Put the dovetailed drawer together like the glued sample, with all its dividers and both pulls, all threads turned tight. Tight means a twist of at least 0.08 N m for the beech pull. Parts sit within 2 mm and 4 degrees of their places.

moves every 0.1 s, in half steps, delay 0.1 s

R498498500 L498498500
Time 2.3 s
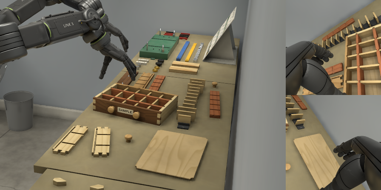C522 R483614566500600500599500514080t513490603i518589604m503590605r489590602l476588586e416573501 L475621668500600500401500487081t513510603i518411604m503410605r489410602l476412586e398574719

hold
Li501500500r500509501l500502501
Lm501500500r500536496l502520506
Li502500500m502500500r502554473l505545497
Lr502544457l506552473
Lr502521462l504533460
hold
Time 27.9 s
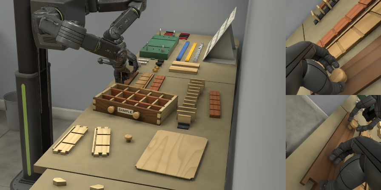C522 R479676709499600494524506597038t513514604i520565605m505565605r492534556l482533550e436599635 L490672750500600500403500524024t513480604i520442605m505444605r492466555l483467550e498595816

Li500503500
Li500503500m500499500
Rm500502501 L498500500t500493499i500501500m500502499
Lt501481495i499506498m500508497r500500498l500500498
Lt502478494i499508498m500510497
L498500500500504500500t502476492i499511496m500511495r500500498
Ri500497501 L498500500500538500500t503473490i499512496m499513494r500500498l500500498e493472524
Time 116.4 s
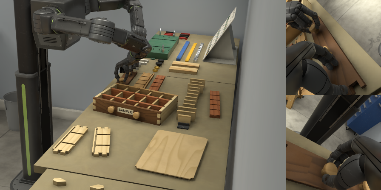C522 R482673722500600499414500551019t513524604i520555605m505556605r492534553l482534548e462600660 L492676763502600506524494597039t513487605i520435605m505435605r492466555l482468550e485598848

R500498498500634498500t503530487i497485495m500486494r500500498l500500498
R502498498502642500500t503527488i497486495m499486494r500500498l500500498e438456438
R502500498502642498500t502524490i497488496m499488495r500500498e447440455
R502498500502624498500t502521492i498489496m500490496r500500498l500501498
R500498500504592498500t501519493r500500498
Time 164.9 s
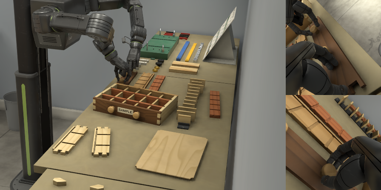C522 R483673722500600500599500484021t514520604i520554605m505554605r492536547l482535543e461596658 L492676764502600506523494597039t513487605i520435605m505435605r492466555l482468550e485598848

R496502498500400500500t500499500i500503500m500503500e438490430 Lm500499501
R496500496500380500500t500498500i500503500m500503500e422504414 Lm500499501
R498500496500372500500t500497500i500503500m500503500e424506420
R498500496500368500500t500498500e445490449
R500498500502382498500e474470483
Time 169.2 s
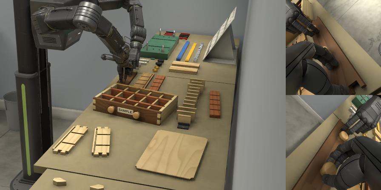C522 R483674722501600498528501596018t514524604i521556605m505555605r492535548l482535543e450584649 L492676764502600506523494597039t513487605i520436605m505435605r492466555l482468550e485598848

R496498500502544502500t502523491r499501499e460584439
R500498498500546498500
R502500498498560498500
R500500498498586498500
R502498498500612498500
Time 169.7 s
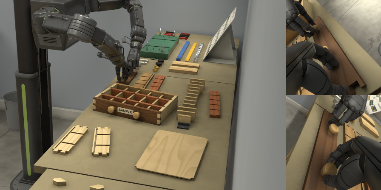C522 R482674722499600499559501581018t512524604i520555605m504555605r491536547l482535543e445594642 L492676764502600506524494597038t513487605i521436605m505435605r492466555l482468550e485598848

R504498498500628496500e518590518
R504498500502634496500t504524491i498488496m501488495r500501499e553554549 Li499499501
R504498502502632496500i497487496e590488582
R506498502500616496500e609414615
R506496500498578496500i498488496m499488496e587404604 Li499499500
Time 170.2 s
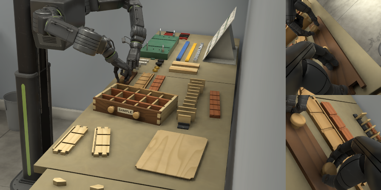C522 R482674722499600501600501507019t513524604i520555605m506555605r491536547l482535543e450608646 L492676763502600506523493597038t513487605i520436606m505436605r492466555l482468550e485598848

R506496498496542496500
hold
Rt503523492i498490497m500490496
R500498498t503521493
Rt502518494i498492498m500492497
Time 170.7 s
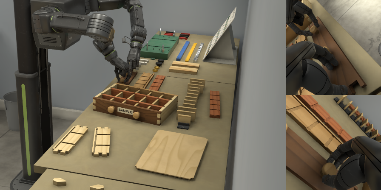C522 R483673722501600500598499482019t513523604i520555605m505555605r491536547l482535543e461596658 L492676764502600506523494597039t513487605i520436605m505435605r492466555l482468550e485598848

Rt502517495
R500498500500496500500t501508498i500496499m500496499e500490502
R500498500500488500500t499500500i501500500m501500500e496482496
R500498500500456502500t500499500i500501500m500501500e479468477
R498500500500414502500t500499500i500502500m500502500e453472445
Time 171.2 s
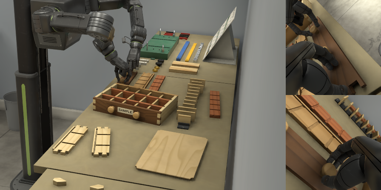C522 R483673722500600500599500486021t513521605i520556605m505555606r491536547l482535543e461595659 L492676764502600506523494597039t513487605i520435605m505435605r492466555l482468550e485598848

R496500498500382502500t500499500i499503500m500502500e426494416
R496500496500364500500t500497500i500504500m500504500e415508408
R496500494500358500500i500502500e432496436
R496500498504356500500e476440493 Li499499501
R500496502506382498500e513400544 Lm501498501
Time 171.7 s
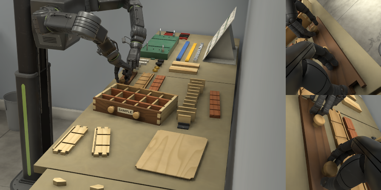C522 R482674721498600497577503564030t513518605i520561605m505561606r491536547l482535543e449592645 L492676764502600506523494597038t513487605i520436605m505436605r492466555l482468550e485598848

R506492502506418498500m500499499e528394563
R508492498504450498500e526422559
R508496500502468498500e513470528
R506498500502472496500 Li500498500m501498500
R502500500500472498500r500499502l500500501
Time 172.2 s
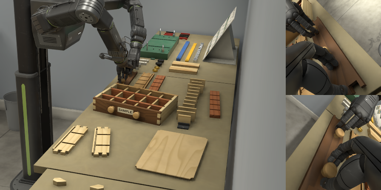C522 R482673722500600499535501594030t513517605i520560605m505560605r491536547l482535543e452577653 L492676764502600506524494597039t513487605i519436606m505435605r492466555l482468550e485598848

R498500498500470500500t500501500r500499503l501498503e477582447
R498500498500470502500r500498506l500499504
R498498498500472500500
R498500500502470500500r500500503l500500501
R498500500500446500500r500500502l500500501
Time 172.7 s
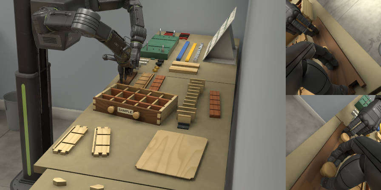C522 R483673722500600499516501599029t513518605i520560605m505560605r491534553l481534547e449590645 L492676764502600506523494597039t513487605i520435605m506435605r492466555l482468550e485598848

R500500502500412502500r500500502l500500501
R500500502500380502500i500501500e541564533
R498498504502366502500l501500501
R496498504504390502500r500500501l501500501 Li500499501
R496498504504432502500 Lm500498501
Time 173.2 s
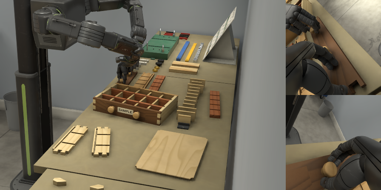C522 R483673722500600499450501587029t513518605i520560605m505560605r491534555l482533548e453602649 L492676764502600506523494597039t513487605i520435605m506435605r492466555l482468550e485598848

Rl500500501
Lm500499501
hold
hold
Rt499504500i500496500m500497500l501499501
Rt499506500i500495500m500496500 Lm500498501
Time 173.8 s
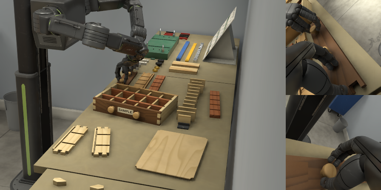C522 R482673722500600500433500574029t513518605i520560605m505560605r491534555l482533549e457604653 L492676764502600506523494597038t513487605i520436605m506436605r492466555l482468550e485598848

Ri500495500m500496500
Rt500500499i500495500m500496500 Li500498500
Rt501512497i499495499m500496499l500500499
Rt503527490i498488496m500490496r500500498l500500498
Rt505539481i497482493m500484492
Rt505536483i498483493m499485493r500500498l501500498
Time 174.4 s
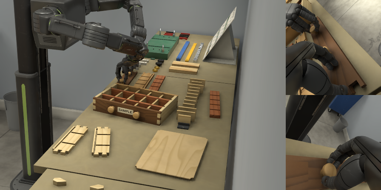C522 R482673722500600500433500575020t512522604i520555605m505555605r491534555l482532549e457604653 L492676764502600506524494597039t513487605i520435605m505436605r492466555l482468550e485598848

R500498500500510498500i498482493m499485493r500500498l501501498
R500498500498540498500t504532486i498484494m499486494r500500498e483486478
R500498500498572498500t503529488i497486495m500488495r500500498l500500498 Lm500497501
R500498500500594498500t503525490i497488496m500490496r500500498l500500498e457474455
R500498498502604500500t502522492i498489496m500491496r500500498
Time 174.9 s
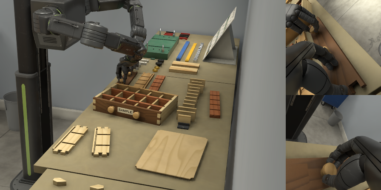C522 R483673722500600499447501585018t513523604i520555605m505555605r492534552l483533546e455603650 L492676764502600506524494597039t513487605i520435605m505435605r492466555l482468550e485598848

R500500500502608498500t502520494i499490497m500492497r500500498l500500498e463446469
R500500500502602500500t501519494r500500498l500501498e476438485
R500498502502580500500r500501498e484450490
R500498502504560500500r500501498e490472496
R500498502502546500500t501521493i498489497l500501499e490494492 Li501499501m500498501
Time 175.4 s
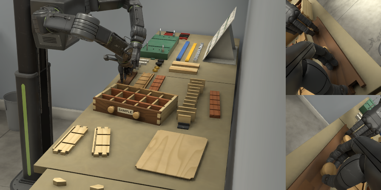C522 R483674722500600498515502599019t513523604i521555605m504555605r492534549l482534544e448593644 L492676764502600506523494597039t513487605i520435605m505435605r492466555l482468550e485598848

R500498502502540500500t501523492i498488496m500491496r500501499e488516488
R500498502500538500500
R500498502500538500500
R500498500500538500500r499501499
R500498500500538498500
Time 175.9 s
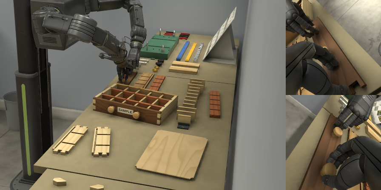C522 R483673722500600499544501590019t512523604i521555605m504555605r492535547l482535543e446595642 L492676764502600506523494597038t513487605i520436605m505436605r492466555l482468550e485598848

R500498500500538498500
R500498500500538498500
R502498500500538500500 Lm499497501
R502498500502538500500
R502498500502538500500 Li501498500
